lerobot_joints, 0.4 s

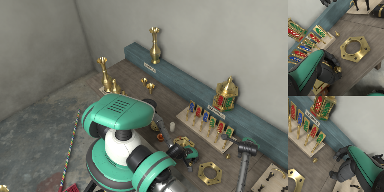R joints 84 90 -61 115 85 -64 15, 499 -367 172, 0 0 -100, 98 20 0, 39, tips 15 20 125, 24 74 126, 6 74 125, -10 40 66, -21 39 60. L joints 81 -9 -90 106 34 -104 95, 328 -199 48, 0 0 -100, -98 20 0, 17, tips 15 -28 124, 23 -60 126, 6 -60 126, -10 -42 56, -22 -41 51. Torso joints 189. Base. Camera -189 -515 1208, 42 55 -73, 75 -66 -7
{"right_j1.pos": 83.7, "right_j2.pos": 89.9, "right_j3.pos": -61.5, "right_j4.pos": 114.6, "right_j5.pos": 85.5, "right_j6.pos": -64.0, "right_j7.pos": 15.3, "right_grip.pos": 41, "right_thumb_x.pos": 15.2, "right_thumb_y.pos": 19.7, "right_thumb_z.pos": 124.6, "right_index_x.pos": 23.6, "right_index_y.pos": 73.8, "right_index_z.pos": 125.6, "right_middle_x.pos": 6.4, "right_middle_y.pos": 73.5, "right_middle_z.pos": 125.2, "right_ring_x.pos": -10.1, "right_ring_y.pos": 40.4, "right_ring_z.pos": 66.4, "right_little_x.pos": -21.1, "right_little_y.pos": 38.8, "right_little_z.pos": 60.0, "left_j1.pos": 81.2, "left_j2.pos": -8.7, "left_j3.pos": -90.0, "left_j4.pos": 106.0, "left_j5.pos": 34.4, "left_j6.pos": -103.5, "left_j7.pos": 94.7, "left_grip.pos": 18, "left_thumb_x.pos": 14.9, "left_thumb_y.pos": -28.2, "left_thumb_z.pos": 124.4, "left_index_x.pos": 23.2, "left_index_y.pos": -60.4, "left_index_z.pos": 125.5, "left_middle_x.pos": 5.6, "left_middle_y.pos": -59.9, "left_middle_z.pos": 125.8, "left_ring_x.pos": -9.7, "left_ring_y.pos": -41.9, "left_ring_z.pos": 56.4, "left_little_x.pos": -21.8, "left_little_y.pos": -41.4, "left_little_z.pos": 51.1, "t1.pos": 189.4, "forward.pos": 0.0, "left.pos": 0.0, "turn_left.pos": 0.0}

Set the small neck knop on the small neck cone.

{"right_j1.pos": 83.7, "right_j2.pos": 89.8, "right_j3.pos": -61.4, "right_j4.pos": 114.7, "right_j5.pos": 85.4, "right_j6.pos": -64.1, "right_j7.pos": 15.3, "right_grip.pos": 40, "right_thumb_x.pos": 15.4, "right_thumb_y.pos": 19.2, "right_thumb_z.pos": 124.6, "right_index_x.pos": 23.6, "right_index_y.pos": 73.8, "right_index_z.pos": 125.6, "right_middle_x.pos": 6.3, "right_middle_y.pos": 73.3, "right_middle_z.pos": 125.2, "right_ring_x.pos": -10.3, "right_ring_y.pos": 40.8, "right_ring_z.pos": 65.4, "right_little_x.pos": -20.8, "right_little_y.pos": 38.7, "right_little_z.pos": 60.1, "left_j1.pos": 82.6, "left_j2.pos": -7.7, "left_j3.pos": -88.9, "left_j4.pos": 107.6, "left_j5.pos": 35.9, "left_j6.pos": -104.1, "left_j7.pos": 94.4, "left_grip.pos": 2, "left_thumb_x.pos": 14.6, "left_thumb_y.pos": -40.2, "left_thumb_z.pos": 121.4, "left_index_x.pos": 22.4, "left_index_y.pos": -55.3, "left_index_z.pos": 124.0, "left_middle_x.pos": 6.0, "left_middle_y.pos": -54.5, "left_middle_z.pos": 123.5, "left_ring_x.pos": -10.7, "left_ring_y.pos": -42.8, "left_ring_z.pos": 55.5, "left_little_x.pos": -21.3, "left_little_y.pos": -40.9, "left_little_z.pos": 51.7, "t1.pos": 189.0, "forward.pos": 0.0, "left.pos": 0.0, "turn_left.pos": 0.0}
